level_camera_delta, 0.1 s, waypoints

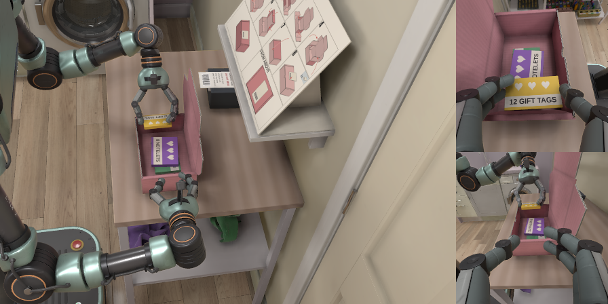R -38 1006 742, -20 31 93, 98 0 21, 33, tips 0 -26 146, 12 24 147, -12 24 147. L -100 1069 1014, 15 77 -62, -99 8 -13, 69, tips 0 47 145, 12 -32 146, -12 -44 147. Base. Camera 1967, 8 76 64, 99 -10 0

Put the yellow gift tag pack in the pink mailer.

R500500500500500500499t500500500i500500500m500500500 L511501465500502500485t500494500i500500501m500511499 B499501500
